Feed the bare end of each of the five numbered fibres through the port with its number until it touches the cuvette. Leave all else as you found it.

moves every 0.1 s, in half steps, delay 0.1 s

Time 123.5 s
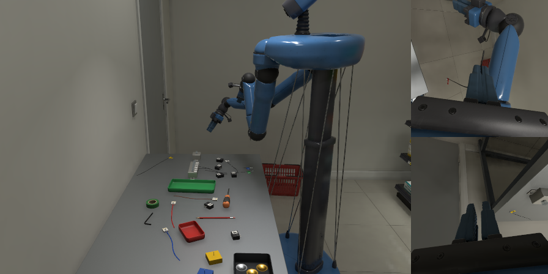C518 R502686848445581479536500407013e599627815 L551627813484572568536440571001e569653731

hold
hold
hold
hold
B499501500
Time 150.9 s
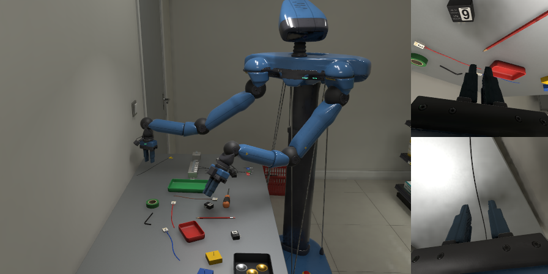C518 R413703747500600500412500548028e493645743 L497688615450581470552500415013e600661659

R497516491500500500497
hold
R502500500500500500497
hold
R500500500500500500497
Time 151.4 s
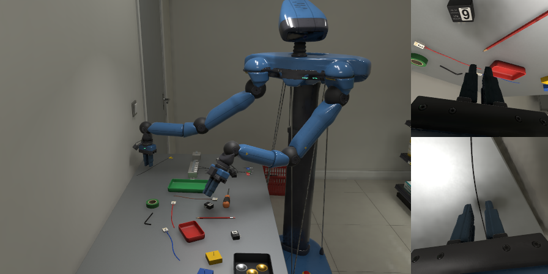C518 R413706746500600500412500548022e492645742 L497688615450581470552500415013e600661659

hold
hold
R500506500
R502516500500500500497
R502522500500502500500
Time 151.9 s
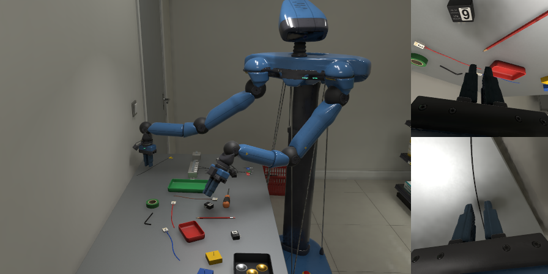C518 R412708746500600500412500548016e492644742 L497688615450581470552500415013e600661659

R500524500
R500516500
R500508500
hold
hold
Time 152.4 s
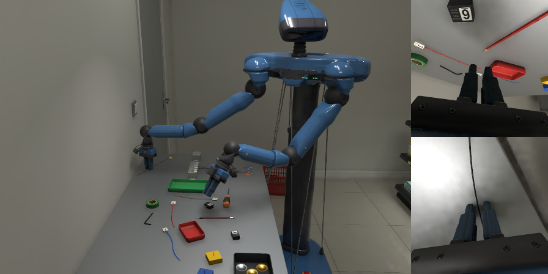C518 R413712746501600500412501548016e492644742 L497688615450581470552500415013e600661659

hold
R500500500500500500497
hold
hold
hold
hold
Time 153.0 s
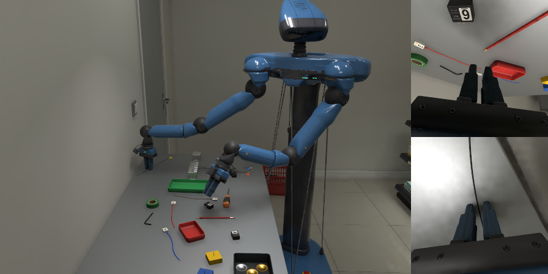C518 R413712746500600500412500548015e492644742 L497688615450581470552500415013e600661659

R500500500500500500497
hold
R500500500500500500497
hold
R500500500500500500497
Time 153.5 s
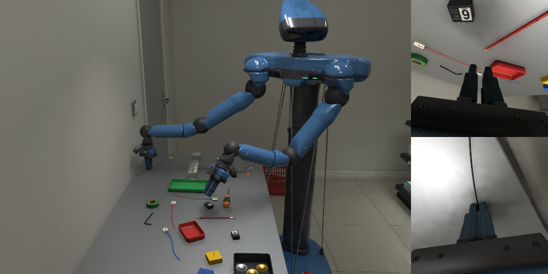C518 R413712746500600500412500548003e492644742 L497688615450581470552500415013e600661659

hold
hold
R502500500500498500500
R506498499500496500500
R513498494500492500500
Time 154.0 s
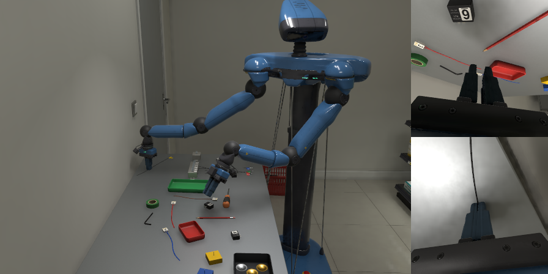C518 R413712746500600500412500547001e492644742 L497688615450581470552500415013e600661659

R522496491500486500500
R528496488500482500500
R528498488500482500500
R522500491500486500500
R513500494500492500500
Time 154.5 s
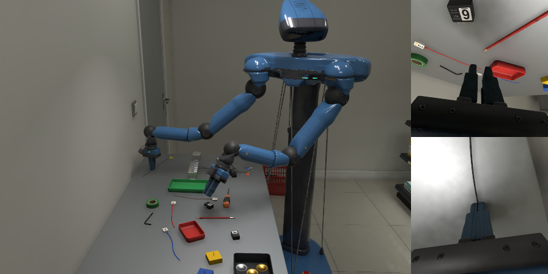C518 R419711743500600500406500534001e499653741 L497688615450581470552500415013e600661659

R507500497
hold
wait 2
R500498500500500500515
hold
hold
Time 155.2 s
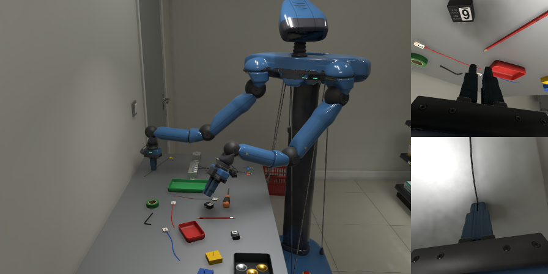C518 R420711742500600500406500533001e500654741 L497688615450581470552500415013e600661659

hold
hold
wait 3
R500498500500498500500
R500494500498498500503
R500486498
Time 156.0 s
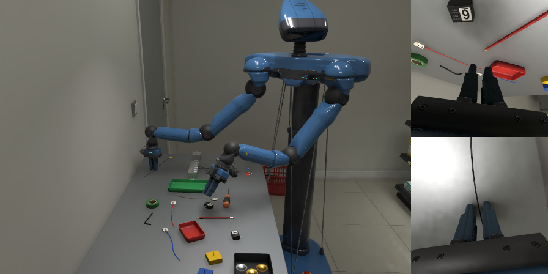C518 R420711742500600500405500532016e500654741 L497688615450581470552500415013e600661659

R499478494
R493470479500504500500
R485468463500508500500
R480474448500510500500
R475484439500510500500
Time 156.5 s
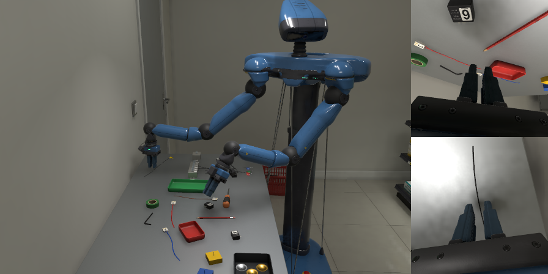C518 R418704736500600499407500536019e497650737 L497688615450581470552500415013e600661659

R478498446500510500500
R484508459500508500500
R491514478500504500500
R497512493
R500508500
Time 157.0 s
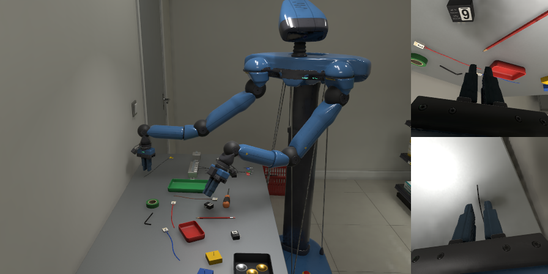C518 R413706726500600500409501542019e493645733 L497688615450581470552500415013e600661659

hold
hold
hold
R502508502500502500497
R501518504
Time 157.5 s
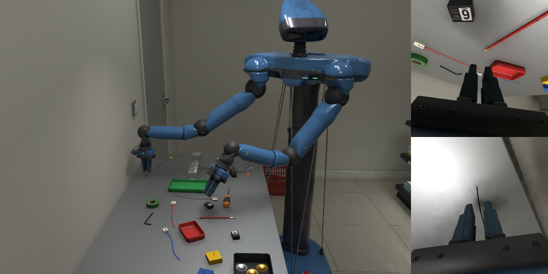C518 R413707726500600500409500542019e493645733 L497688615450581470552500415013e600661659

R503524505500502500500
R501524504
R501518504500502500500
R500508502
hold
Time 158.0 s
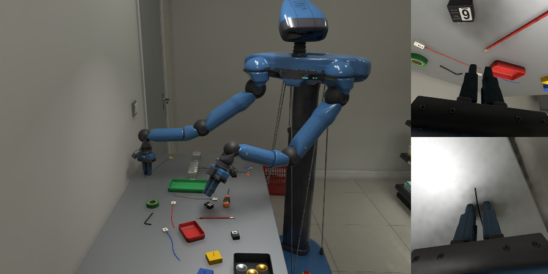C518 R413712727500600500410500544016e492645733 L497688615450581470552500415013e600661659

hold
hold
R500504500500500500497
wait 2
R500504500500500500497
hold
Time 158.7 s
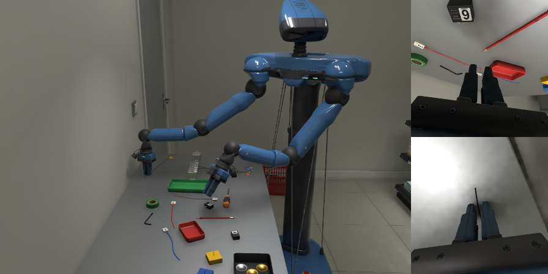C518 R413712727500600500410500544009e492645733 L498688615450581470552500415013e600661659

R500504500500500500497
hold
R500504500500500500497
hold
hold
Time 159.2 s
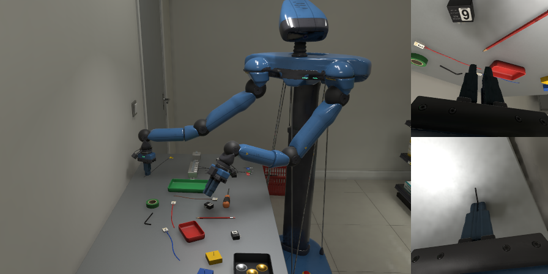C518 R413712727500600500410500544001e492645733 L498688615450581470552500415013e600661659

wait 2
R496496501498500514500
R491484503498500526500
R495464507498500526500
R496444510499500522500
R500430516499500520500
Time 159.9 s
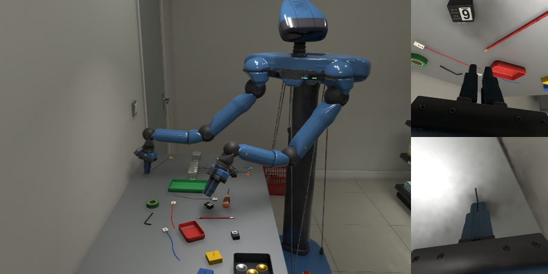C518 R412707728484599498411486544000e502656734 L497688615450581470552500415013e600661659

R500420524499498518500
R503414533501498516500
R508412542503496517500
R514412551505494519500
R524416556507492517500
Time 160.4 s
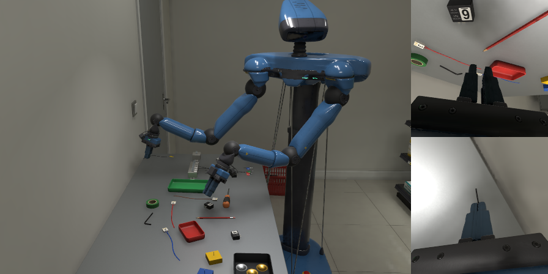C518 R413684736467594499414470542000e507661739 L497688615450581470552500415013e600661659

R531420561509492518500
R535426564509492518500
R538430569512494516500
R539434575514494516500
R541440577514496514500
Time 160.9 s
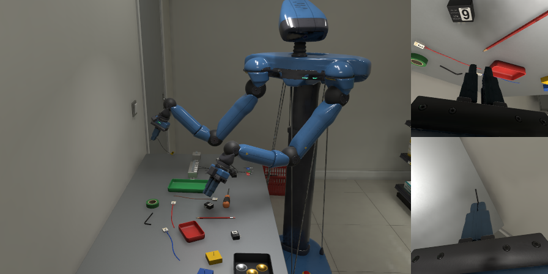C518 R422663754451587505418452532000e512665746 L497688615450581470552500415013e600661659

R539442577516498515500
R534446566516498515500
R526452553512498514500
R517464533508500511500
R507476517505500507500
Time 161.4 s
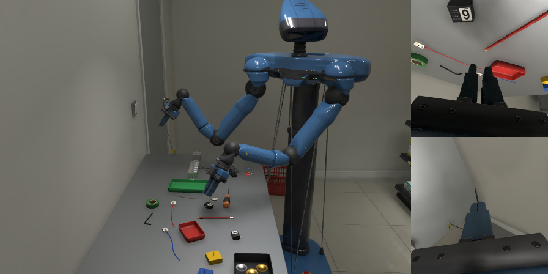C518 R431649770440579513425439523000e515666751 L497688615450581470552500415013e600661659

R503486507504500503500
hold
hold
R500500500
hold
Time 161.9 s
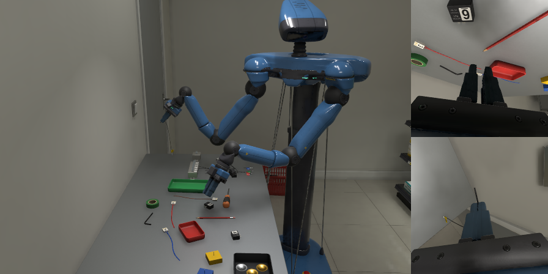C518 R432646772437576515427436522000e515666752 L497688615450581470552500415013e600661659

R500498500 L500498500
R500490500e500490500 L500490500e500490500
R500474500e502476500 L500474500e500474500
R500458500e500462500 L502458500e500462500
R502450500e496456501 L502450500e498458500
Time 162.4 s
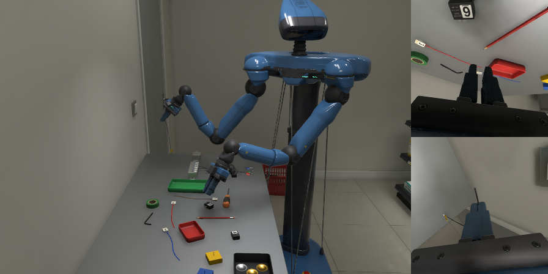C518 R432642772437576515427436522000e514661752 L497684615450581470552500415013e600656659

R502450500e496456501 L502450500e498458500
R502456500e500458500 L500456500e498458500
R500464500e504462499 L500464500e500460500
R500476500e510470498 L500476500e502466500
hold
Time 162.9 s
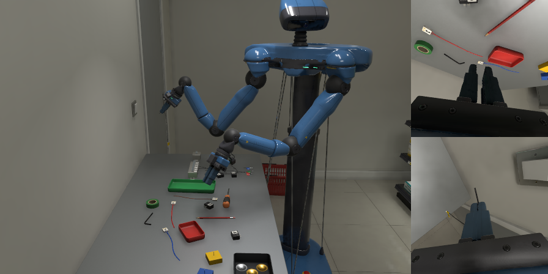C518 R432630772437576515427435522000e514650752 L497672615450581470552500415013e600645659

hold
hold
hold
hold
hold
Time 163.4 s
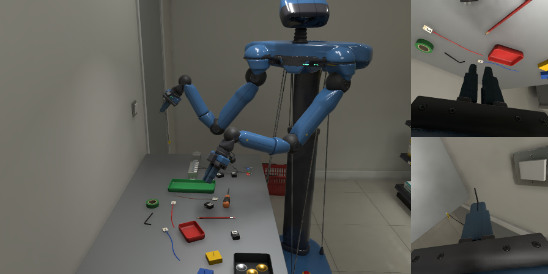C518 R432630772437576515427436522000e515649752 L497672615450581470552500415013e600644659

R502498490498500502500
R502498474497500506500
R504496450495500507500
R505496430491498505500
R508498412489496504500
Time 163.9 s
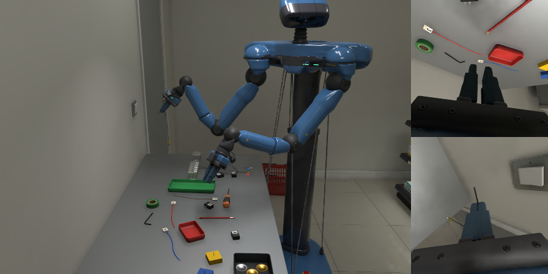C518 R433629764434574513429434524000e516651748 L497671615450581469552500415013e600644659

R509498400487494506500
R512496397485494506500
R518496398483494505500
R524496398483492505500
R528496399483492503500
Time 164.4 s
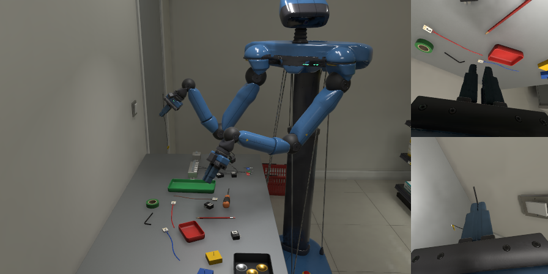C518 R436629737430572499431433529000e521654737 L497672615450581470552500415013e600644659

R532498400483492503500
R536498400482492501500
R541498403482492499500
R545496406482492499500
R549498408482492499500
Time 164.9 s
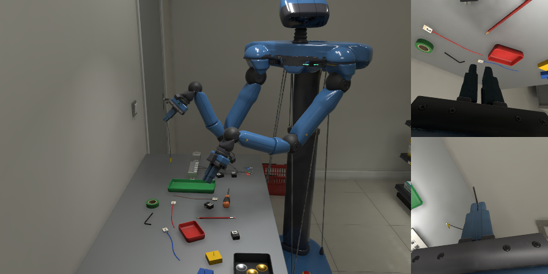C518 R446628709430569483430437535001e527657728 L497672615450581470552500415013e600644659

R552496411482492499500
R551496421484492498500
R545498434486494496500
R531498454488496496500
R518500473492496497500
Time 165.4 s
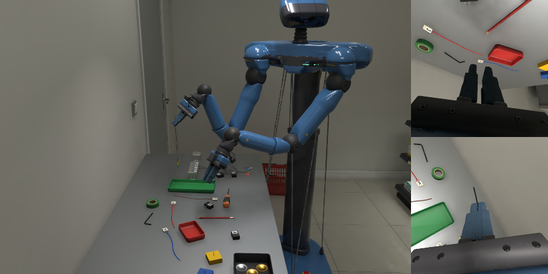C518 R459628688432567469427444539001e533659723 L497671615450581470552500415013e600644659

R508500487
hold
hold
hold
hold
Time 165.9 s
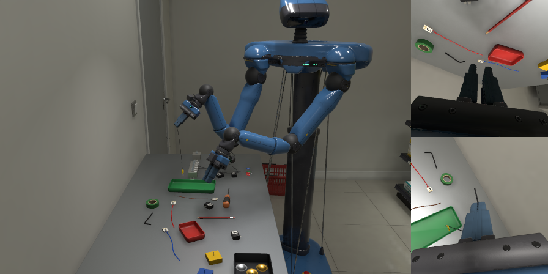C518 R460628685434567466426446539001e533659722 L497671615450581470552500415013e600644659

hold
hold
hold
hold
hold
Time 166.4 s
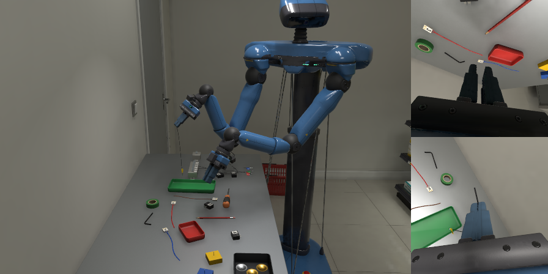C518 R460628685434567466426446539001e533659722 L497671615450581470552500415013e600644659

hold
hold
hold
hold
hold
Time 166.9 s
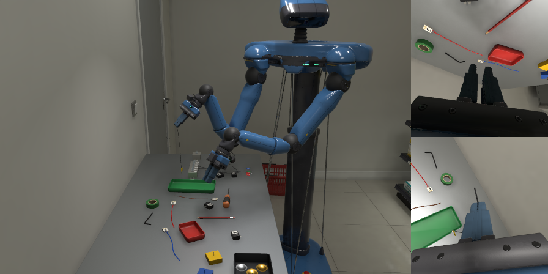C518 R460628685434567466426446539001e533659722 L497671615450581470552500415013e600644659

hold
hold
hold
hold
hold
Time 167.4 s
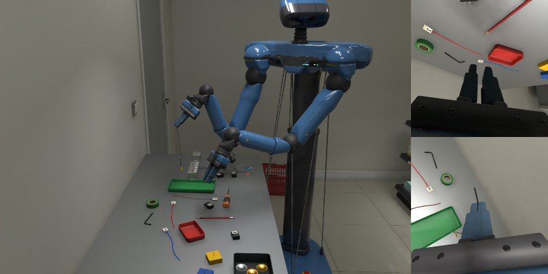C518 R460628685434567466426446539001e533659722 L497671615450581470552500415013e600644659

hold
hold
hold
hold
hold
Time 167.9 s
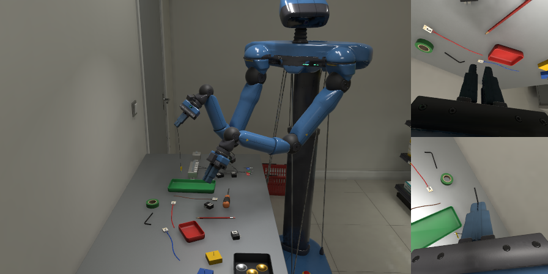C518 R460628685434567466426446539001e533659722 L497671615450581470552500415013e600644659

hold
hold
hold
hold
hold
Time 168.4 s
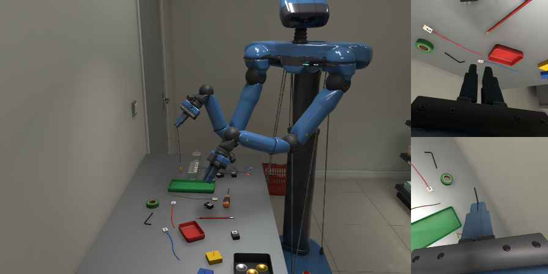C518 R460628685434567466426446539001e533659722 L497671615450581470552500415013e600644659

hold
hold
hold
B500501499
B501504494
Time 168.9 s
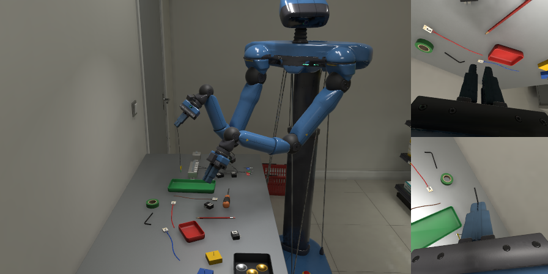C518 R460628685434567466426446539001e533659722 L497671615450581470552500415013e600644659

B503510486
B505515477
B507520470
B509525463
B511530456
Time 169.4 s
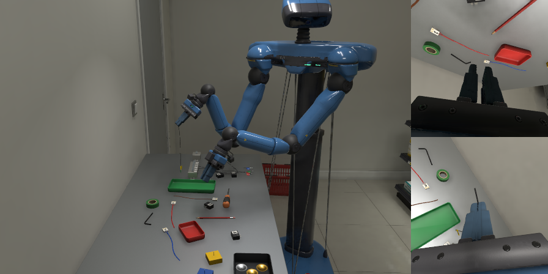C518 R462628692431567472429446545001e539659723 L494671619448581474545500411013e599644654

B512534449
B514538443
B516542438
B517545433
B518547428
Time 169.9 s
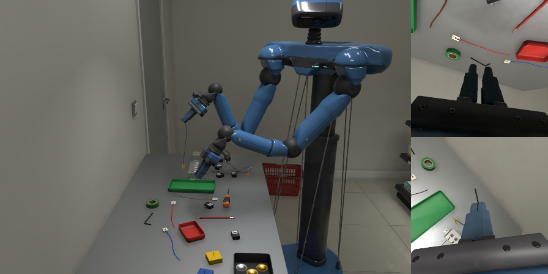C518 R471628709427567487440446559001e553659722 L486671630443581485525500403013e596644641

B520550424
B521552422
B521553420
B521553419
B521554418
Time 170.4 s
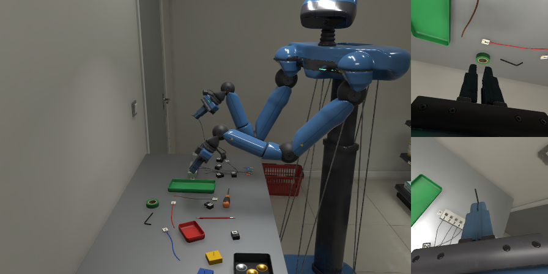C518 R488628727426567509460446574001e570659717 L479671648441581503496500400013e587644626

B521554418
B521553420
B521552421
B520550424
B518548427
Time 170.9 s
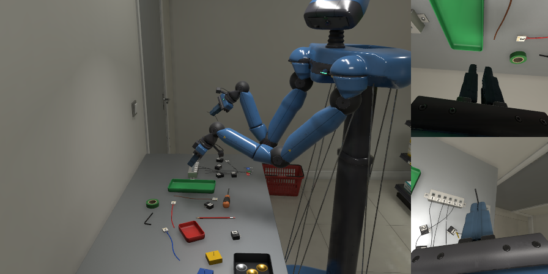C518 R508627740432567529482446582001e583659708 L478671666444581519468500405013e577644616

B517545431
B516542436
B515539442
B513536447
B511531454
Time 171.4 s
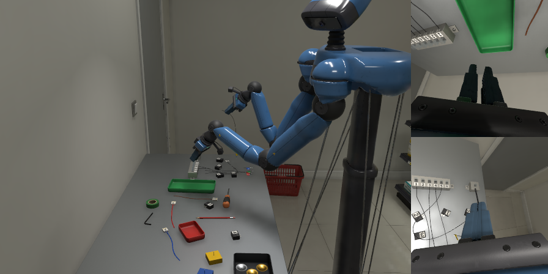C518 R531628747442567547506446584001e595659694 L482671684452581533444500417013e562644608

B509526461
B507521468
B505516475
B504511483
B502506491
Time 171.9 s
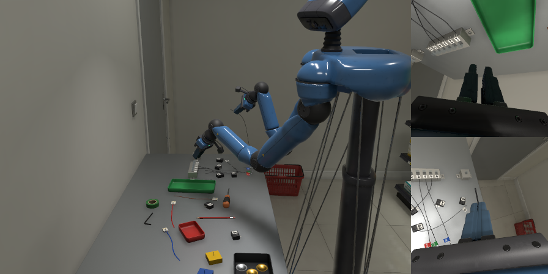C518 R542628748449567554516446582001e598659689 L485671692456581539433500425013e556644607

hold
hold
hold
hold
hold
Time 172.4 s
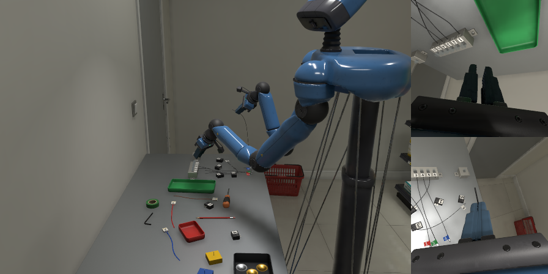C518 R543628748449567554517446582001e598659688 L485671693457581540433500426013e556644607

hold
hold
hold
hold
hold
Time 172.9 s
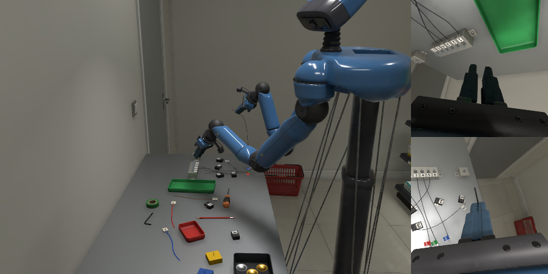C518 R542628748449567554517446582001e598659688 L485671693457581540433500426013e556644607

hold
hold
hold
hold
hold
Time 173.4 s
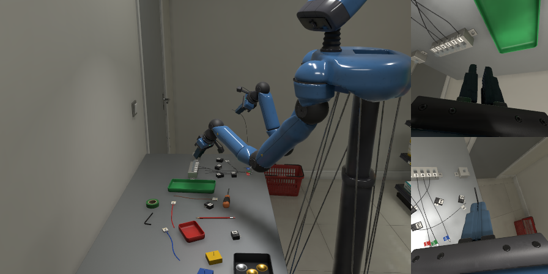C518 R542628748449567554517446582001e598659688 L485671693457581540433500426013e556644607

hold
hold
hold
R498510502496500497500 L500504500
R495524505495502495500 L498512500
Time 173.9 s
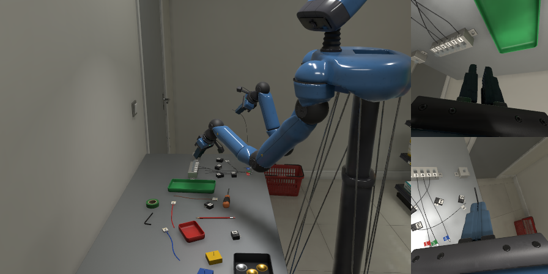C518 R542628748449567554517446583001e598659688 L485672693457581540433500426013e556644607

R489546508491502495500 L494522501
R482564509485502492500 L491530503
R476576508483502491500 L491538503
R467580503483502491500 L490542502
R457576487481502493500 L491538503
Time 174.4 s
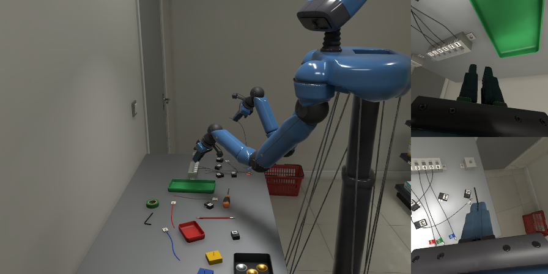C518 R538644750455577546515456588001e600660686 L483680693457581540433500426013e555644606

R450568470481500493500 L491532503
R442558455481498493500 L494524501
R438554446481498493500 L498514500
R440556446483498493500
R441560448483498491500
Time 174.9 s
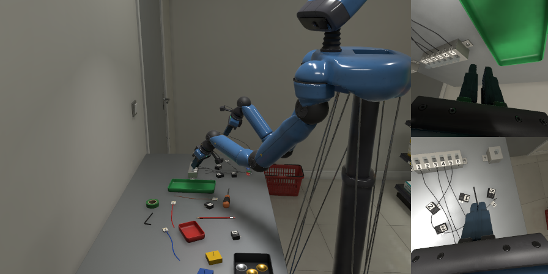C518 R522662740461587531512471595001e595659683 L482687694457581540433500426013e555644606

R445564451483498489500 L500500500
R447568453483498489500
R446570457486498488500
R449572462488498488500
R455576467488498488500
